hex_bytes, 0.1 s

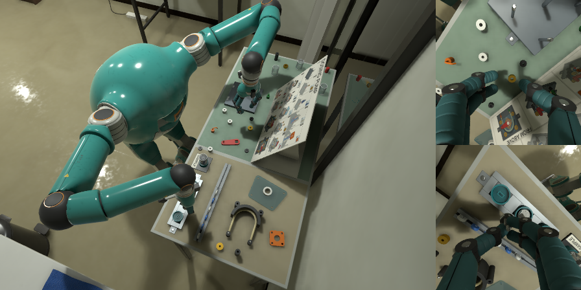R -109 878 285, -5 100 2, -38 -3 92, 0, tips 0 -7 145, 12 6 147, -12 4 146. L 114 853 686, 0 100 0, 94 0 35, 30, tips 0 24 145, 12 -23 147, -12 -23 147. Base. Camera 965, 0 86 51, 100 0 0

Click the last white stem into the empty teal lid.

8727D5841800800800FFD800800800800800800800800800800800800800800800C35800800800800800800800800800800800800
